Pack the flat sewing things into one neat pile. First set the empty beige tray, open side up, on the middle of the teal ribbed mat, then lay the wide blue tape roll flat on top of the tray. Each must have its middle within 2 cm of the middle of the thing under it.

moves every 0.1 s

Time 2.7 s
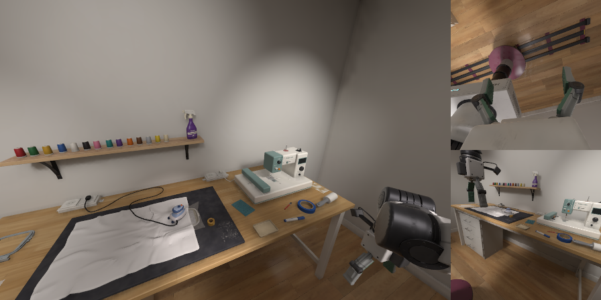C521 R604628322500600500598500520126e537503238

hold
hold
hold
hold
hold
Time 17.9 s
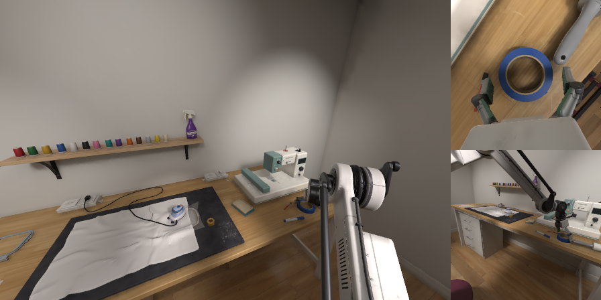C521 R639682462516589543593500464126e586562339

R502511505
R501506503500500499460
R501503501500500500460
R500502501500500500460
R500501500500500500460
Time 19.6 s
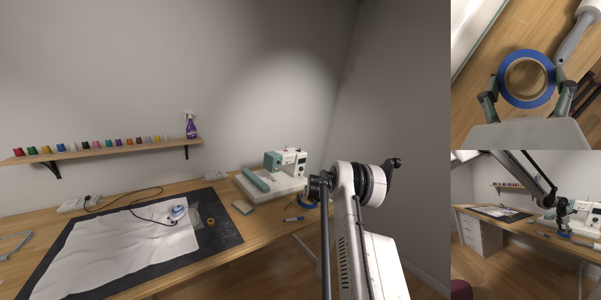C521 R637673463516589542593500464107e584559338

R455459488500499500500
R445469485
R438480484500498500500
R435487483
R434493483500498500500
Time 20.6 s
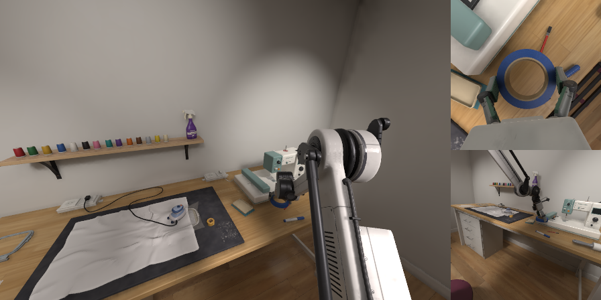C521 R583661449515589543595499468107e559534325

R433500483500498501500
R433500483
R434500484500498500500
R433500485500498500500
R432500489
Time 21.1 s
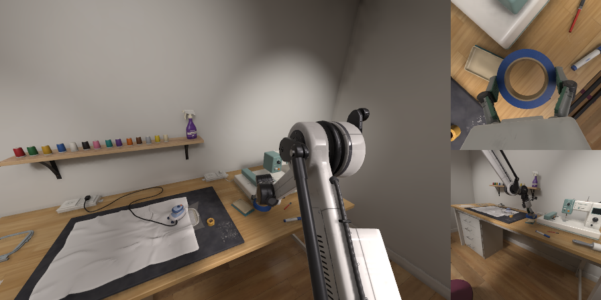C521 R554661442514589544596500470107e547529322

R434500495
R443500512499498501500
R456501530
R476504546
R492508552500499500500
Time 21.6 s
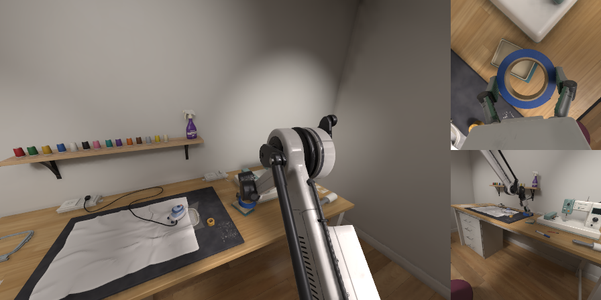C521 R534662452513589543596500472107e537533325

R497513541501499500500
R495515524
R494511509
R496505502
hold
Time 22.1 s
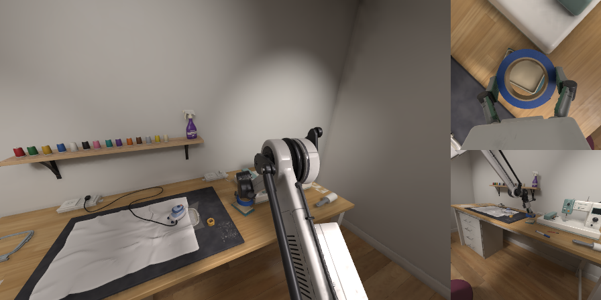C521 R532667460513589544596500473107e536541333

hold
R498505503
R496510507
R493519511
R492525513
R494525510
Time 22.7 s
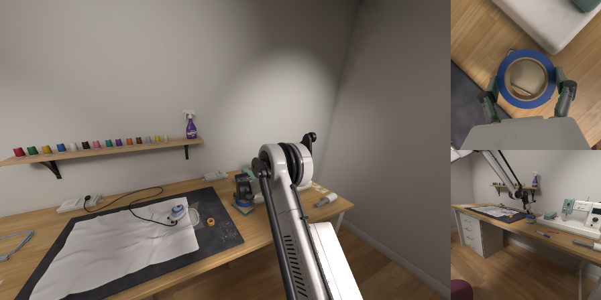C521 R530672463513589544596500473107e535546337

R496521506
R498515502
R499511500
R500508500
R501505500
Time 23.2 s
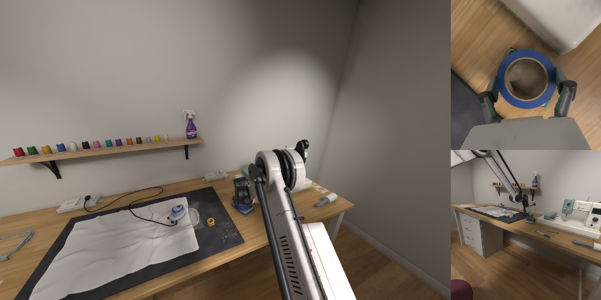C521 R529679465513589544596500473107e534551340

hold
R500501500
hold
hold
R500500500
R500500500500500500519
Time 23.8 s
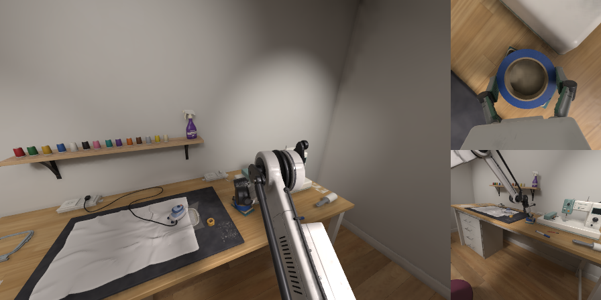C521 R529680465512589544596500473107e534551340

hold
hold
hold
hold
R500498499
R499494497
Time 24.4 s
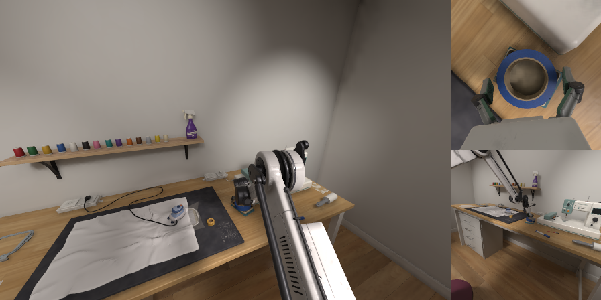C521 R529680465512589544596500473126e534551340

R498486493
R497477488
R495465483
R494456478
R493452476
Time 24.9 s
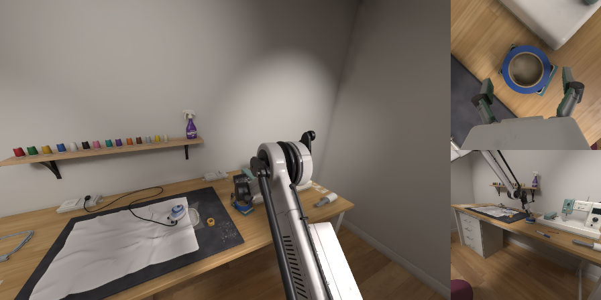C521 R528669459512589544596500473126e534542333

R493454476
R495463482
R496473487
R498486493
R499494497
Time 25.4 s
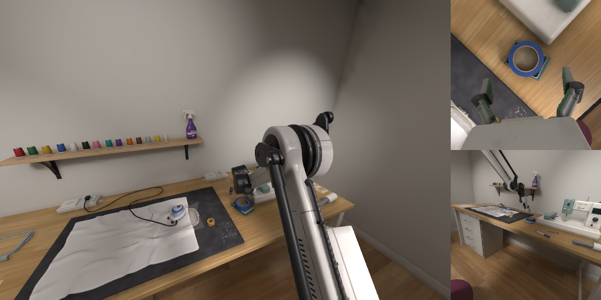C521 R526654452512589544596500473126e534531323

hold
hold
hold
hold
hold
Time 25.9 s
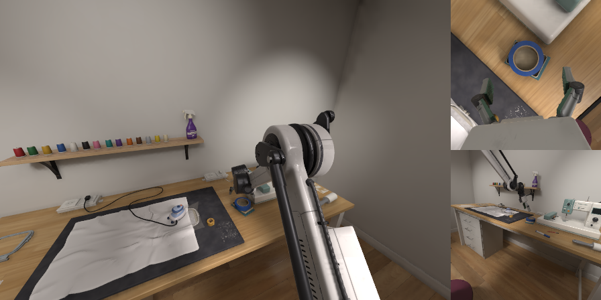C521 R526653452512589544596500473126e534531322

hold
hold
hold
hold
hold
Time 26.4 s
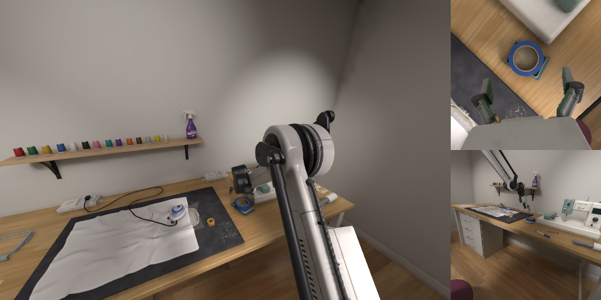C521 R526653452512589544596500473126e534531322

done
